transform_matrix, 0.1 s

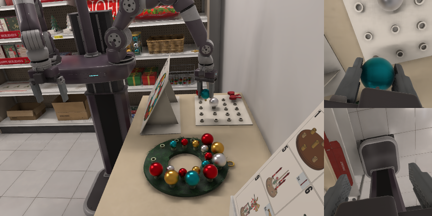R 348 -28 262, 0 0 -100, 0 -100 0, 94. L 89 581 136, 0 -1 -100, 45 89 -1, 48. Base. Camera 1136 501 616, -88 -12 -46, -9 99 -8
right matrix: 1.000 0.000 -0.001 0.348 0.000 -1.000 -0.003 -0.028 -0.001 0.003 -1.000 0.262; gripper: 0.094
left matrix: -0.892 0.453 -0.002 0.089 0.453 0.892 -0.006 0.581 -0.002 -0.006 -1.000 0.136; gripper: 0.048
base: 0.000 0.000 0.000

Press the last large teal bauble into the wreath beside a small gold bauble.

right matrix: 1.000 0.000 -0.001 0.349 0.000 -1.000 -0.001 -0.028 -0.001 0.001 -1.000 0.262
left matrix: -0.892 0.453 -0.002 0.143 0.453 0.892 -0.007 0.564 -0.002 -0.007 -1.000 0.136; gripper: 0.038
